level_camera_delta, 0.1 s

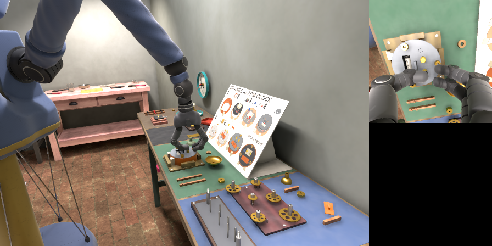R 3 425 909, 6 100 2, 99 -6 9, 10, tips 0 -16 154, 15 17 160, -15 16 160. Base. Camera 1281, -2 32 95, 100 6 0

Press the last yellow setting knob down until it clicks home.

R502516501500500499505t500495507i500500500m500500500 B500500500
